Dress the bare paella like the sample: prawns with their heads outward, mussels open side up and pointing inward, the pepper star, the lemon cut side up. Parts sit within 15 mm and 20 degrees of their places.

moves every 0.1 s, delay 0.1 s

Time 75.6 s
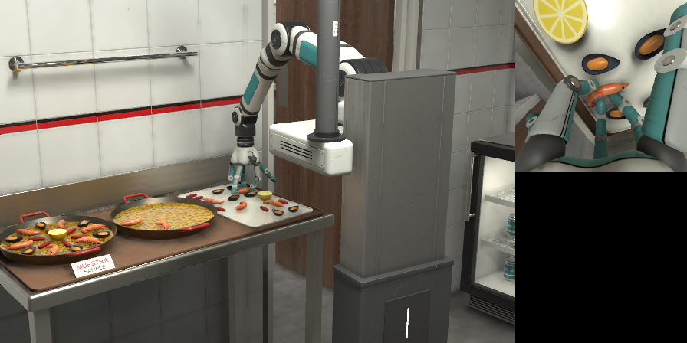C515 R491672833501600494422505562025t500482647i613463629m512517647r488517646l387463629e526539772

Rt500501499m500500499r503496500
R502502498t500500499r503496500
Rm501500500r502496500
Rr502496500
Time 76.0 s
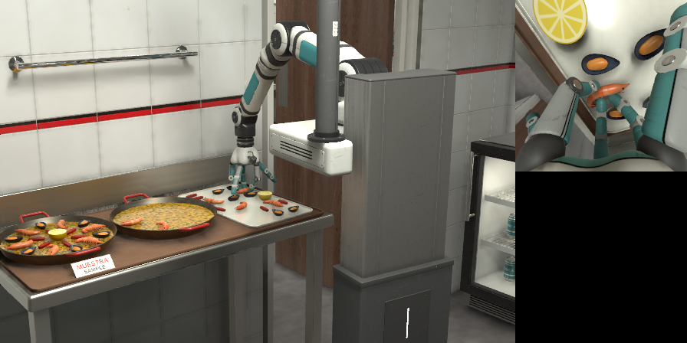C515 R491672833501600494422505562020t500483647i613463629m511517646r492513646l387463629e526539772

Rr502496500
R502500498m501500500r502496500
R502499498r502496500
R502497498r502496500
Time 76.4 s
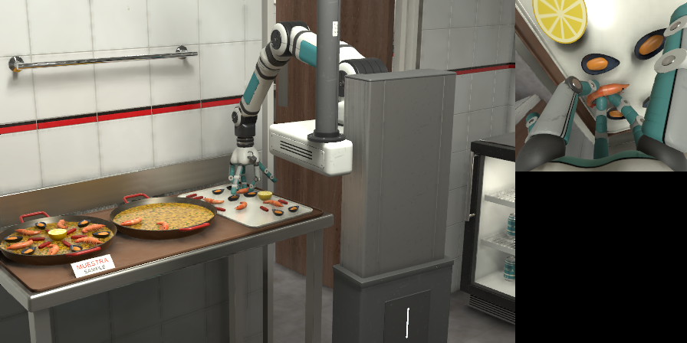C515 R491672833501600494422505562017t500482647i613463629m511517647r494510647l387463629e526539772

R502495498t500504498i499501501m499498499r501498499
R501490499i497501502l502501502
R500484498i496501503l503501503
R495476494500504500500i495501504
